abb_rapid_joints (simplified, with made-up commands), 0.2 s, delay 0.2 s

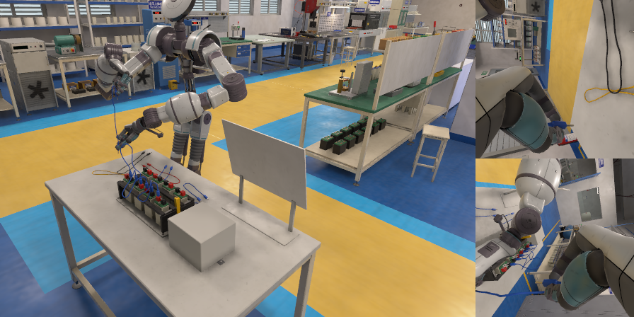R joints 61 13 -45 112 51 -73 -41, 633 185 479, 65 20 -73, -16 98 12, 0, tips 22 43 153, 25 70 155, 9 56 78. L joints 70 62 -87 102 121 -23 -122, 676 206 201, 73 -23 -64, 32 95 2, 0, tips 21 -42 153, 25 -69 154, 9 -54 83. Torso joints 570. Base. Camera 1539 1654 920, -71 -55 -44, -62 78 3
T_ROB_R: MoveAbsJ [60.6,13.0,-45.2,111.8,50.5,-72.8,-40.7], v10, fine, tool0;
T_ROB_R: g_MoveTo 0.0;
T_ROB_R: Set_thumb [22.4,43.0,153.0];
T_ROB_R: Set_index [24.8,70.2,154.9];
T_ROB_R: Set_middle [8.9,56.2,78.3];
T_ROB_L: MoveAbsJ [69.6,62.0,-87.2,101.9,121.5,-23.3,-121.6], v10, fine, tool0;
T_ROB_L: g_MoveTo 0.0;
T_ROB_L: Set_thumb [20.8,-41.9,152.8];
T_ROB_L: Set_index [24.7,-69.0,154.3];
T_ROB_L: Set_middle [8.5,-54.1,82.6];
Set_torso [569.8];
Set_base [0.0,0.0,0.0];

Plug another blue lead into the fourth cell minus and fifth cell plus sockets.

T_ROB_R: MoveAbsJ [59.8,12.0,-47.6,110.2,46.9,-71.2,-39.5], v150, fine, tool0;
T_ROB_R: Set_thumb [24.0,54.4,149.8];
T_ROB_R: Set_index [26.5,58.7,151.1];
T_ROB_R: Set_middle [8.9,56.2,78.2];
T_ROB_L: MoveAbsJ [70.8,64.5,-86.9,100.2,125.6,-24.5,-121.4], v200, fine, tool0;
T_ROB_L: g_MoveTo 0.3;
T_ROB_L: Set_thumb [23.1,-53.9,149.4];
T_ROB_L: Set_index [26.5,-58.2,150.4];
T_ROB_L: Set_middle [8.6,-55.1,79.1];
Set_base [0.0,-0.1,0.0];
